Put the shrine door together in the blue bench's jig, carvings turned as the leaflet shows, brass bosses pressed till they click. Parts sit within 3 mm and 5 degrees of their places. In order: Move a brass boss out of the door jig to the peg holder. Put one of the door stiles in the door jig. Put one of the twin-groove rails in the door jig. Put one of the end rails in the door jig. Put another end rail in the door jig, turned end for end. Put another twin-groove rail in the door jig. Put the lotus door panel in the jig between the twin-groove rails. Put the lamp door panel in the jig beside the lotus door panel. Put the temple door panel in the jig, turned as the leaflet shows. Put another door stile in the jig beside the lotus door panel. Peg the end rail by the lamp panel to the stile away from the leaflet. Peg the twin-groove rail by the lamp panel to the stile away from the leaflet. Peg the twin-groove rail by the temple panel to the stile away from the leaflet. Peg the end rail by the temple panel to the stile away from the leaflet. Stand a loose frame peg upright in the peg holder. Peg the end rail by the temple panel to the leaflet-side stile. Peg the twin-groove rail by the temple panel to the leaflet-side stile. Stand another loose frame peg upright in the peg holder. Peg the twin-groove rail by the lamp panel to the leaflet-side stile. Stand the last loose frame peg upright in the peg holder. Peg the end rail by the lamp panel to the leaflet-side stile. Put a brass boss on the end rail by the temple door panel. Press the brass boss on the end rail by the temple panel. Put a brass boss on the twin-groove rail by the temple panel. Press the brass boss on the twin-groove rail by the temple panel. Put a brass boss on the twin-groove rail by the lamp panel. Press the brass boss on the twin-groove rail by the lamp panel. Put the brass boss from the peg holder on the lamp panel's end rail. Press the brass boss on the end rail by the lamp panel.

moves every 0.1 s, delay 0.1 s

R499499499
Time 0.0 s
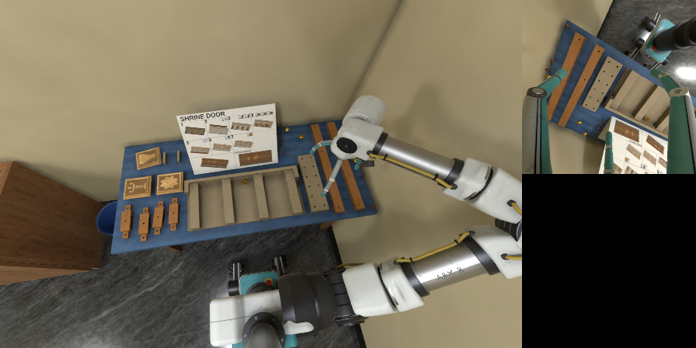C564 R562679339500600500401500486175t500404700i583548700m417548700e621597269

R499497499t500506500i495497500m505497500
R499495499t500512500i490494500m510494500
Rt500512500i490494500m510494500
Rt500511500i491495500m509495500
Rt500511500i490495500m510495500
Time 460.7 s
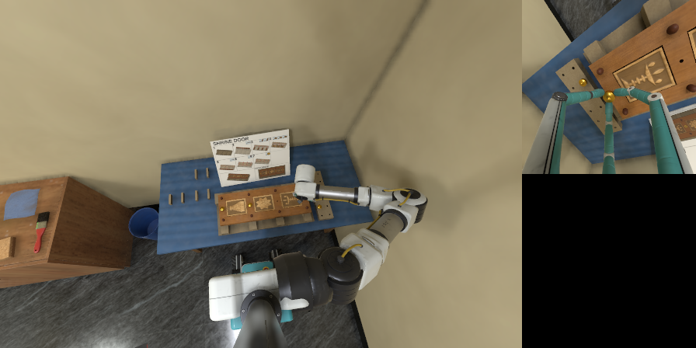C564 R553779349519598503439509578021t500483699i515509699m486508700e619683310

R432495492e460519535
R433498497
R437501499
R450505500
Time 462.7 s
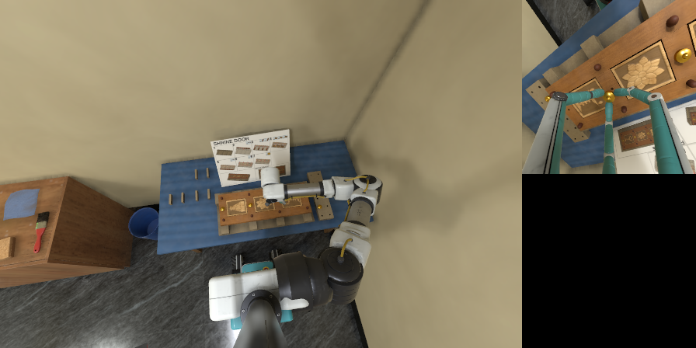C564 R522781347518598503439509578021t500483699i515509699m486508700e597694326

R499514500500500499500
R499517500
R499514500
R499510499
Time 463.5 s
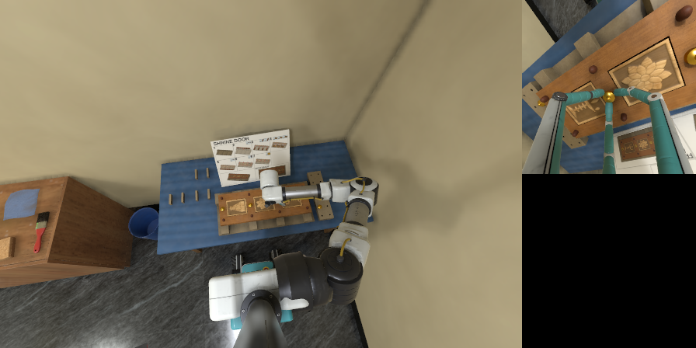C564 R522788348519598502439510578021t500483699i515508699m486508700e595697325

hold
Rt500502499i498499499m502499499
Rt500501500i499500500m500500501
Rt500499500i501501500m499501500
Rt500498500i502501500m499501500
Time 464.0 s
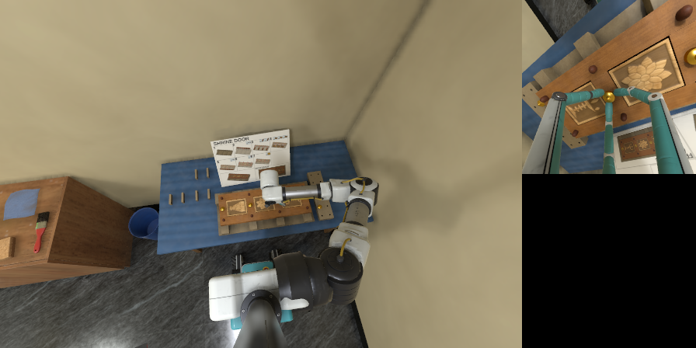C564 R522788348519598502439510578022t500482699i515508699m485509700e595697325

Rt500497500i503501500m498501499
Ri502501500
Rt500499500i502501500
hold
R500497498500500503500i502501501
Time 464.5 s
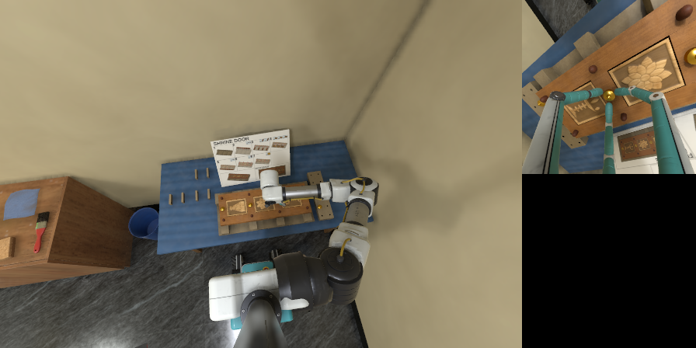C564 R522788348519598502439510578027t500480699i517509699m483510699e595697325

R501492499499500508500i502501501
R502487499498500513500
R503484499498500515500i499500500m499501500
R503487499499500513500i499500500
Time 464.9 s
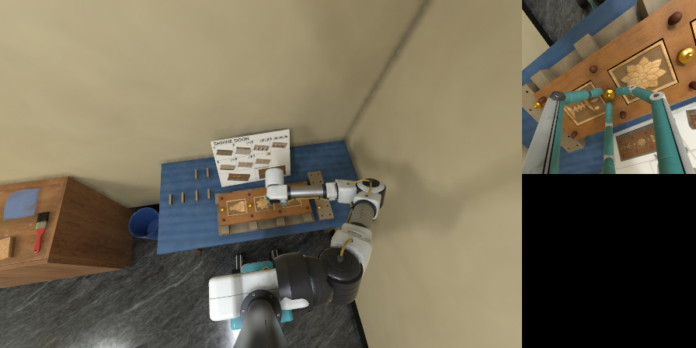C564 R522785348507600501438504578028t500480699i519510700m483510699e603694321

hold
R500496499
hold
Rt500505500i496498500m504498500
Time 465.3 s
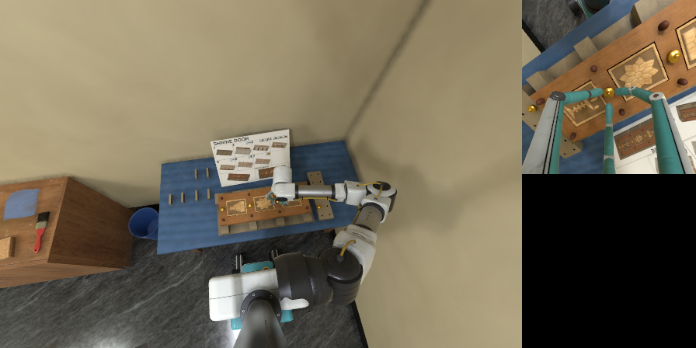C564 R522783348500600500438500578028t500480699i518510700m482511699e607693318

hold
Rt500505500i496498500m504498500
Rt500505500i496497500m504497500
Ri496497500m504497500
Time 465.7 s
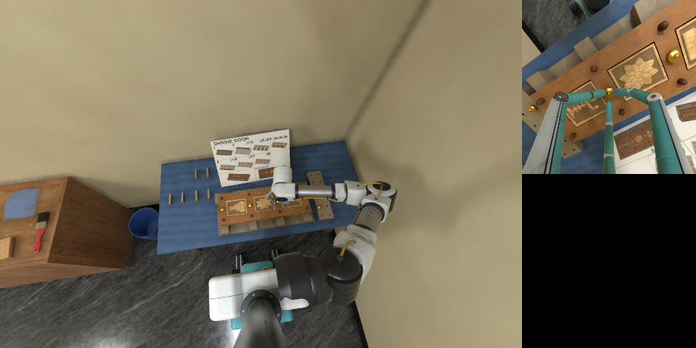C564 R522783348500600500438500578016t500486699i513507700m487508699e607693318

Rt500505500i496497500m504497500
Rt500505500i495498500m504498500
Rt500505500i495498500m504498500
Rt500505500i495498500m504498500
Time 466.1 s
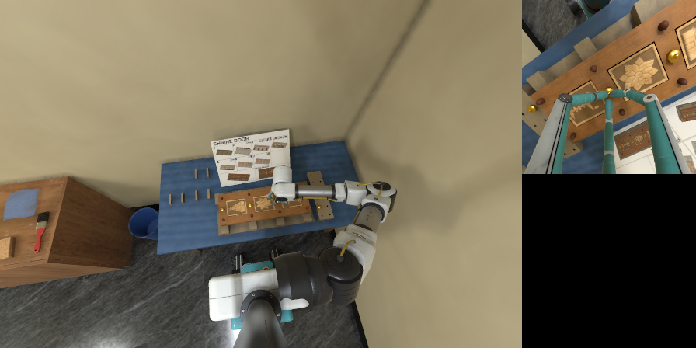C564 R522783348500600500438500578003t500493699i507504700m492505699e607693318

Rt500505500i496497500m504498500
R499502499i496497500m504498500e501497501
R499506498t500503499i496497498m503498499
R499510499t500506498i492495497m507496497
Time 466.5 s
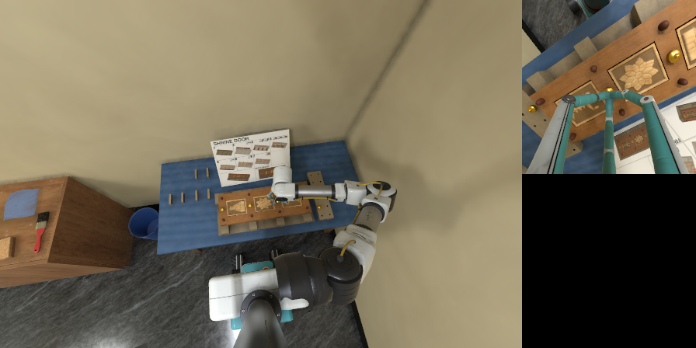C564 R522784348500600500438500578000t500495700i505504701m494504700e607692319

R499511499
R499511499t500506498i493495497
R499513499t500509497i489493495m510494496
R500514499499500500500
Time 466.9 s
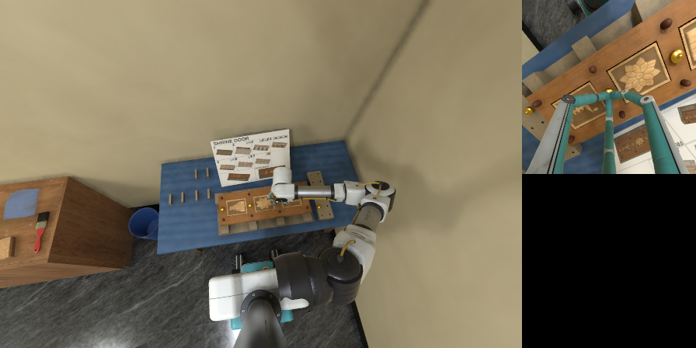C564 R522786349500600501438499578000t500495699i505503700m495503699e606693320

hold
R500513499
hold
hold
R500503499
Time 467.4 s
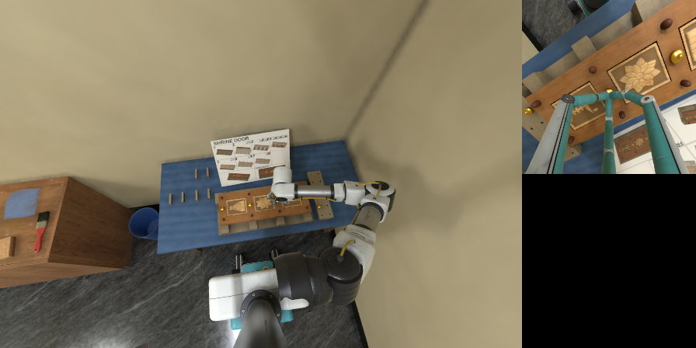C564 R522786349500600500438499578000t500495699i505503699m495503699e606693321

R501493498t500507498i492495497m507496497
R511484498t500502499i497498499m502499499
R523478497t500498500i501500500m499501500
R542480494t500492500i506503500m494504500
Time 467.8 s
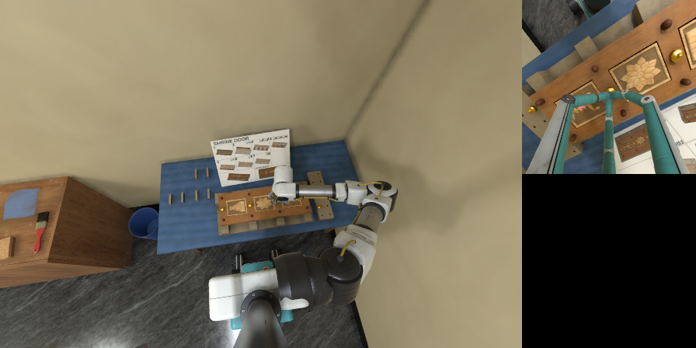C564 R526782347500600500438500578000t500495699i505504700m494503699e610690317

R556488493t500487500i510505499m490506500
R566495492t500487500i511506500m489506500
R568498492t500492500e543469456
R569498492e539466456
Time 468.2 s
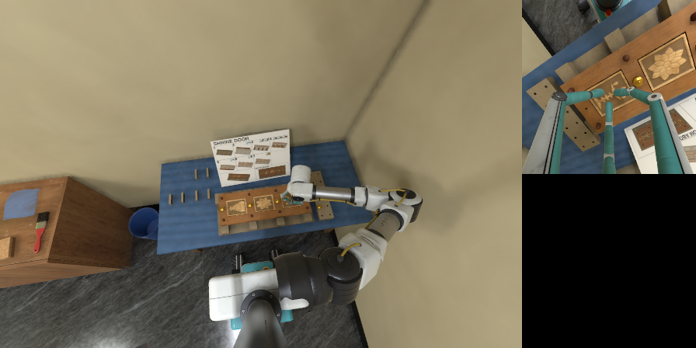C564 R546779346500600500438500578026t500480699i517510700m483510699e624682305

R568499492
R568502493
R565508493
R555516494
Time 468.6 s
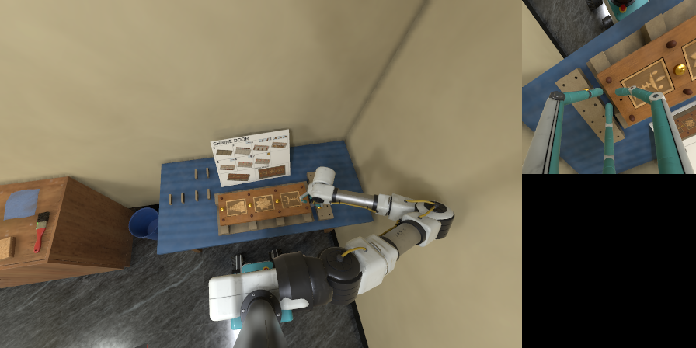C564 R569781344500600500438500578028t500479699i518510700m482510699e634672290

R542524495
R526528496
R513527498
R504518498
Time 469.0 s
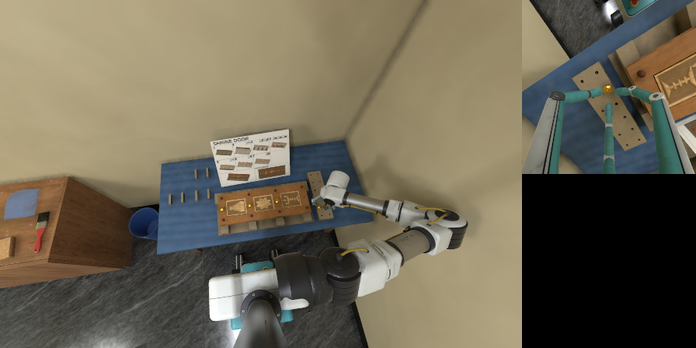C564 R580790343500600499438500578028t500479699i518510700m482510699e636671286

hold
hold
hold
hold
